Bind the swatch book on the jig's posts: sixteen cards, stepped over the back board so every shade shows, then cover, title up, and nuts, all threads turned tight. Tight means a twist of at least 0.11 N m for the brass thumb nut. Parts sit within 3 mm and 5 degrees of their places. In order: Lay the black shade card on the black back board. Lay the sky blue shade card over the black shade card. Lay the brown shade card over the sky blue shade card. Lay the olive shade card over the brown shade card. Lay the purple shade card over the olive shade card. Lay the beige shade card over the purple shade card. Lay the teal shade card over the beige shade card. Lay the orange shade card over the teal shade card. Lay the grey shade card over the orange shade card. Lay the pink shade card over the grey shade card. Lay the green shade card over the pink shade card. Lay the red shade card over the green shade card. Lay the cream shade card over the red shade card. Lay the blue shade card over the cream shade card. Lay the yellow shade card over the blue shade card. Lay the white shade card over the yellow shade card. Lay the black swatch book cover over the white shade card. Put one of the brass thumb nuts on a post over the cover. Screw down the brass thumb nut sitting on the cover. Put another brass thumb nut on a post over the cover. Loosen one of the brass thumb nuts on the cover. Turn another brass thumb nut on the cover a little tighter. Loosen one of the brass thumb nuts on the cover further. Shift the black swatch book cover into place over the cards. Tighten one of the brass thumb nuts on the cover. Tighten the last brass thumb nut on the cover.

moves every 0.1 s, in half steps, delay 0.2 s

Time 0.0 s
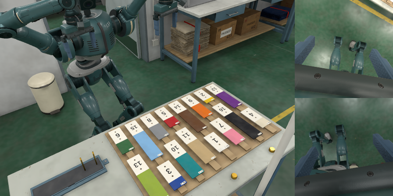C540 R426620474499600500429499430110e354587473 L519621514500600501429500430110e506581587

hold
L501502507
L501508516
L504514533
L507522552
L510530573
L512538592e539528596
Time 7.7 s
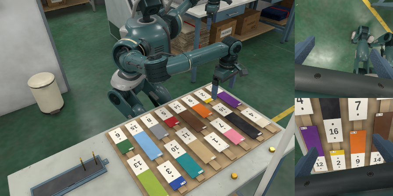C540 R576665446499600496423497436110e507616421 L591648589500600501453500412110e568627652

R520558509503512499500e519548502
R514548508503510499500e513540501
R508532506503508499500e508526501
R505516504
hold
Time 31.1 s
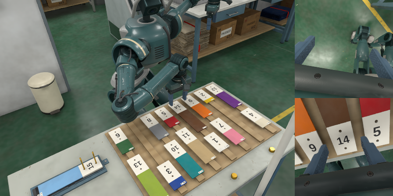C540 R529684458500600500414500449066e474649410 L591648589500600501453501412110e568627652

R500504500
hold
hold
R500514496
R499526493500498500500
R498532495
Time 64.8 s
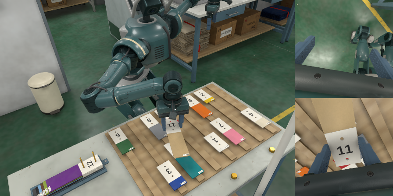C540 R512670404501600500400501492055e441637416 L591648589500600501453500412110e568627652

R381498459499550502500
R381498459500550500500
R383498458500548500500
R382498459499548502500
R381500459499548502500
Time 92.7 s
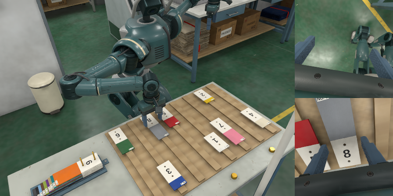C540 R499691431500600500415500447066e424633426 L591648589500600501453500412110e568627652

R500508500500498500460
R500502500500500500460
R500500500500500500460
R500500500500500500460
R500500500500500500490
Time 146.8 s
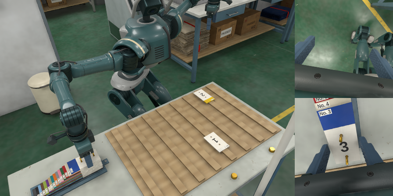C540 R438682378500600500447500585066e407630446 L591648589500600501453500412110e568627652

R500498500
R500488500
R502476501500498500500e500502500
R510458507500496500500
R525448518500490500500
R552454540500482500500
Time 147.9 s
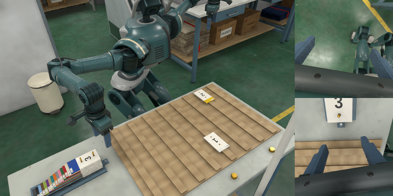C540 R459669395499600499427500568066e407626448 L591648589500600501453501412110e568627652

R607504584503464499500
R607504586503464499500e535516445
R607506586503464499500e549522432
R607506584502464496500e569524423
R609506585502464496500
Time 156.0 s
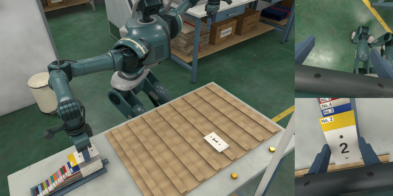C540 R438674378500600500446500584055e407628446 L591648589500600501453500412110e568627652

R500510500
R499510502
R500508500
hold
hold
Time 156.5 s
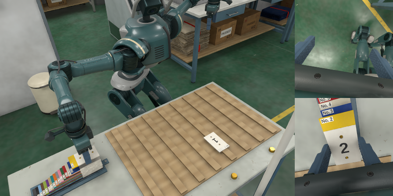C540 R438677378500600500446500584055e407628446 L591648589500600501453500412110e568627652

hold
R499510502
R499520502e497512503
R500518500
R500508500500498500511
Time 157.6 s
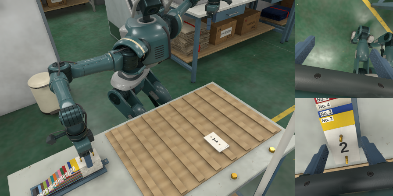C540 R438681378500600500446500584066e407630446 L591648589500600501453500412110e568627652

R516462503500494500500
R537452505500486500500
R569458513500476500500
R596474520500468500500
R617490523500460500500e529510458
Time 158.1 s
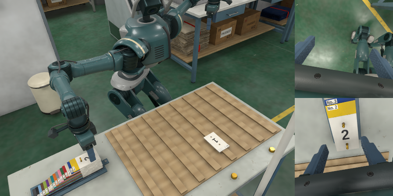C540 R446671379500600500438500578066e409628444 L591648589500600501453500412110e568627652

R625500524502458501500e538516449
R629504526502458501500e547518442
R628506527501456498500
R628506527501456498500
R628506526501458498500
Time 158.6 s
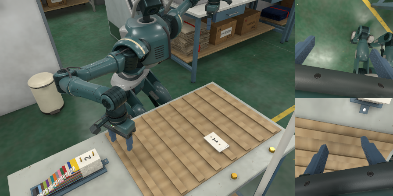C540 R478670386500600500413500549066e419631430 L591648589500600501453501412110e568627652

R629506526500458500500
R628504526500456500500
R630504528503456499500
R628506527503456499500
R629510526500456500500
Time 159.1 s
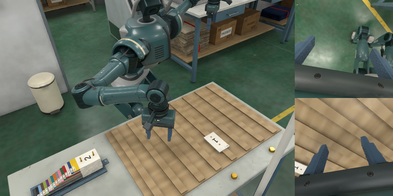C540 R512671394500600500401500511066e443638415 L591648589500600501453501412110e568627652

R627512525498458499500e615518476
R628516527501458498500
R621520527501458498500
R610530524500460500500
R595536517498466499500
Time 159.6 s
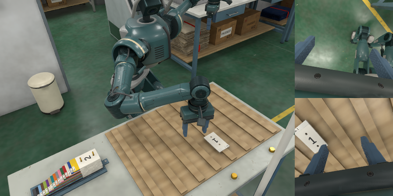C540 R546674401500600501404500471066e475644409 L591648589500600501453501412110e568627652

R573542512499472497500
R551544509498476499500
R528542506500484500500
R512532503501490498500
R503518499
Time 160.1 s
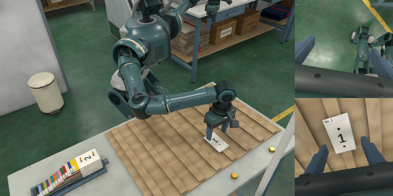C540 R564684405499600500414499449066e491648411 L591648589500600501453500412110e568627652

hold
hold
hold
R497514501
R497528501500498500500
R498532499
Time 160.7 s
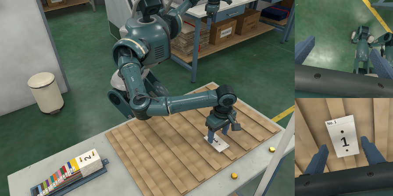C540 R564687405500600500415501447066e490649411 L591648589500600501453500412110e568627652

R500526500
R500516500
R500508500498500499460
R500504500500500500460
R500502500500500500460
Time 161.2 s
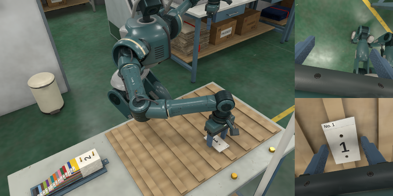C540 R564693405500600501416500446066e489651412 L591648589500600501453500412110e568627652

R500500500500500500460
R500502500500500500490
R500500500499500502490
R500500500499500502490
hold
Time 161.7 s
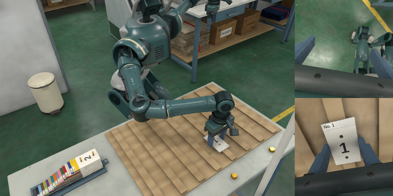C540 R564693405500600500416500446055e489651412 L591648589500600501453500412110e568627652

hold
R500490500500502500500
R500476500500504500500
R496454500501510498500
R486436498501516498500
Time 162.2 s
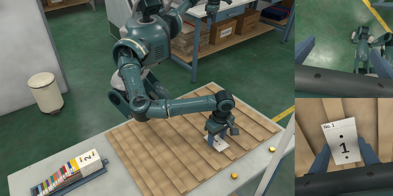C540 R564691405500600500415500448055e490650412 L591648589500600501453500412110e568627652

R462424492500526500500
R437422485500534500500e447460488
R408436480502538501500e421460487
R386452476502542501500
R376474474502544501500
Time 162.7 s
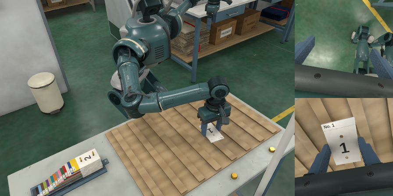C540 R551673402500600500405500470055e479642409 L591648589500600501453500412110e568627652

R372488473500544500500
R370496472499542502500
R370498474501542503500
R370500474502542501500
R370500472500542500500
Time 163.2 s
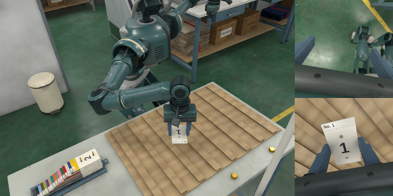C540 R520670395500600499400500506055e454639411 L591648589500600501453500412110e568627652

R370498472499542502500
R371498474499542502500
R372498473500544500500
R372498473500542500500
R372498473499542502500
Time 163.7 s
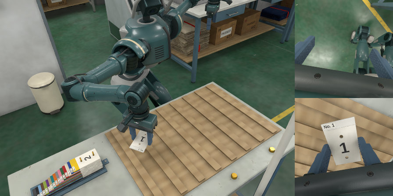C540 R486670388500600500410500544055e426634425 L591648589500600501453500412110e568627652

R372500474499542502500
R381502477499538502500e462494547
R391504479499536502500e470502539
R410506480499530502500e482496527
R426510485500524500500e486494522
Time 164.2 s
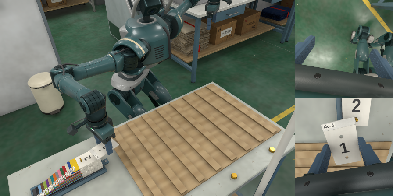C540 R451670381500600500435500576055e410630442 L591648589500600501453500412110e568627652

R448514490500516500500e491498516
R464516493499510502500e494502508
R482512496499504502500
hold
hold
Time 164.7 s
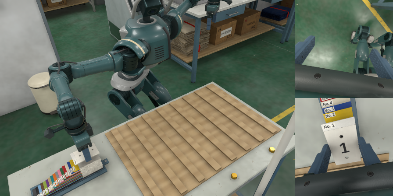C540 R438674378500600500446500584055e407630446 L591648589500600501453500412110e568627652

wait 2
R503502499
R503506499
R502510501
R500512500
R500512500
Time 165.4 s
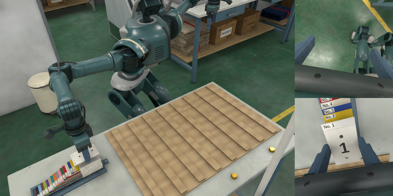C540 R438675378500600500446500584055e407630446 L591648589500600501453500412110e568627652

R500512500
R500508500
hold
hold
R500502500
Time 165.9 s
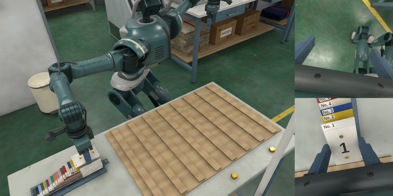C540 R438677378500600500446500584055e407630446 L591648589500600501453500412110e568627652

R498508499
R497512501
R497510501
R500508500500500500511
hold
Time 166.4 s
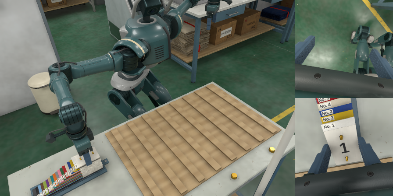C540 R438679378500600500446500584055e407631446 L591648589500600501453500412110e568627652

hold
hold
R500498500
R500490500
R503480499
R511466490
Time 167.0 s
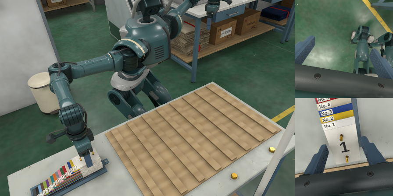C540 R438680378500600500446500584066e407631446 L591648589500600501453500412110e568627652

R521458477
R539464456500502500500
R557478435e555510428
R573494418
R580506411
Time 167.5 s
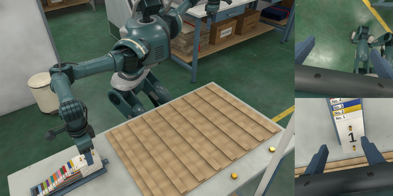C540 R444671371500600500447500585066e415630436 L591648589500600501453500412110e568627652

R580516411500502500500
R577522414
R565532426
R555540439
R536544457
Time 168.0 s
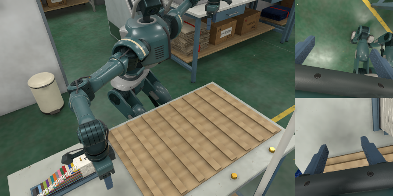C540 R465673348501600501448499585066e442638415 L591648589500600501453500412110e568627652

R524544471
R509536484497502501500
R503526493
R499512497
hold
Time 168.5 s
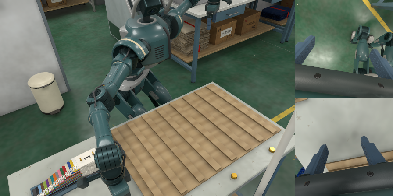C540 R473684340500600500448500586066e452642412 L591648589500600501453500412110e568627652

hold
hold
B499497500
B499491500
B499484500
R499504497 B500479500
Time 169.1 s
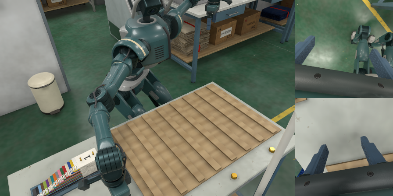C540 R472685340500600500448500586066e451642410 L591648589500600501453500412110e567627651

B499474500
B499470500
B499467500
B499465500
B499464500
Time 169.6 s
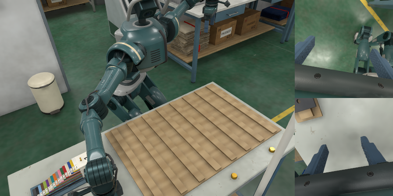C540 R465685328500600500448500586066e444642398 L584648578500600501453500412110e560627639

B498464500
R500500500 B498467500
B499470500
B500473500
B499478500
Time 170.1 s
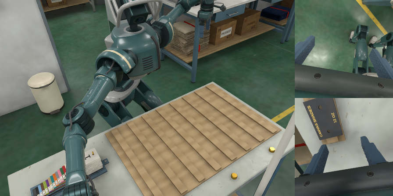C540 R457685313500600500448500586066e436642385 L575648563500600501453501412110e552627626

B499484501
B499490501
B500496500
hold
hold
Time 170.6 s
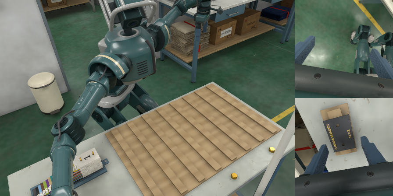C540 R452685304500600500448500586066e431642376 L570648554500600501453501412110e547627616

hold
hold
R496508494500498500500
R494516489
R496522489500498500500
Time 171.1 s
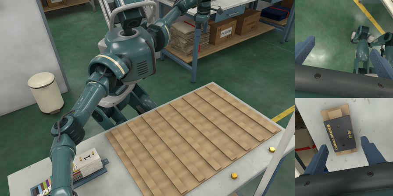C540 R452685304500600500448500586066e431642376 L570648554500600501453500412110e547627616

R498526495
R498532499
R500534500
R500524500
R500512500500500500460
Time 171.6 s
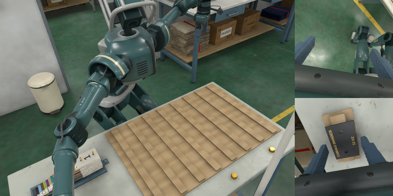C540 R451692302500600500447500585066e433644375 L570648554500600501453500412110e547627616

R500502500499500502460
R500500500500500500460
R500500500500500500460
R500500500500500500490
R500500500500500500490
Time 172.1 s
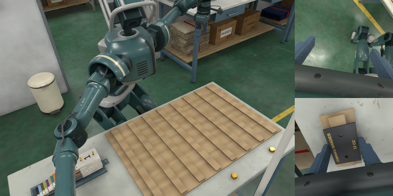C540 R451695302500600500447500585055e433644375 L570648554500600501453500412110e547627616

R500500500500500500490
hold
R500498500
R500490500
R500478500
R499462502
R500446509
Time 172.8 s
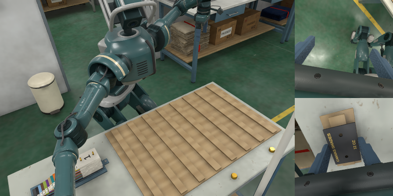C540 R451693302500600500447500585055e433644375 L570648554500600501453500412110e547627616

R499430523
R497420542
R493428567
R491442586501500498500
R489460604
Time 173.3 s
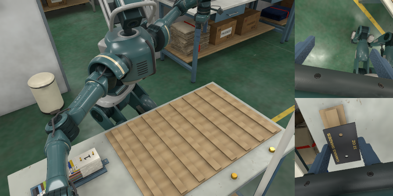C540 R450676309500600499447501585055e427640377 L570648554500600501453500412110e547627616

R488478617
R487492623503498499500e409466574
R486500621e422478573
R489506611
R490508598
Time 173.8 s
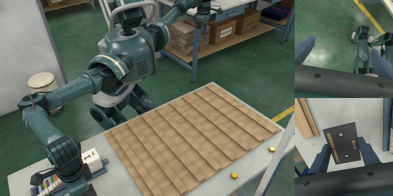C540 R446669341499600498446501584055e397629397 L570648554500600501453501412110e547627616

R494510578
R495512561
R497514542
R497514527
R499510513
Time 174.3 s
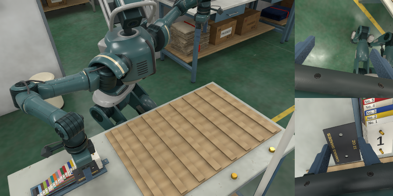C540 R444672360499600499446500584055e387626409 L570648554500600501453500412110e547627616

hold
R500502500
hold
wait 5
R499500508
R496500520
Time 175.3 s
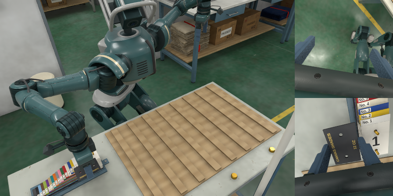C540 R444673362500600500446500584055e387626410 L570648554500600501453500412110e547627616

R488500536501500498500
R485502550e477502542
R483502558e474506550
R484502556e477508547
R488502543e484502537
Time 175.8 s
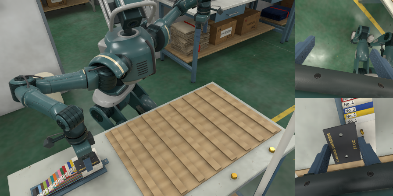C540 R441674370500600500446501584055e383626416 L570648554500600501453500412110e547627616

R492502529
hold
R498500504
hold
hold
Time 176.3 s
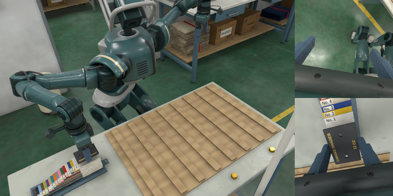C540 R439674379500600500446500584055e379626425 L570648554500600501453500412110e547627616

R500502500
R500504500
R500508500500498500500
R500508500
R500508500
R498508499
R498510499
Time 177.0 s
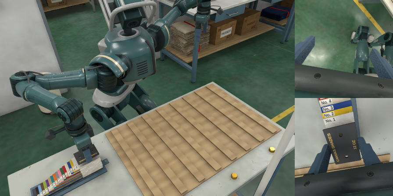C540 R439675379500600500445500584055e379626425 L570648554500600501453500412110e547627616

R500510500
R502506501
hold
hold
R500504500
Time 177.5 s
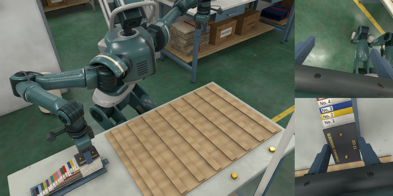C540 R438678379500600500445500584055e379627425 L570648554500600501453500412110e547627616

R500508500500500500511
hold
hold
hold
hold
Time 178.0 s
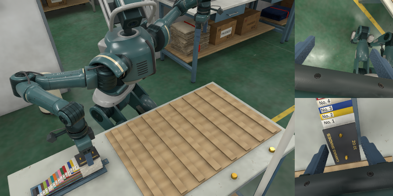C540 R439679379500600500445500584066e379627425 L570648554500600501453500412110e547627616

hold
R498496499
R498494499500502500484
R500496500
hold
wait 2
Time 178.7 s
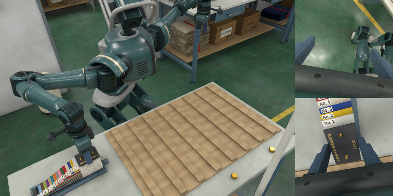C540 R438678379500600500446500584055e379626425 L570648554500600501453500412110e547627616

hold
R500504500
R500506500
R500508500500500500511
hold
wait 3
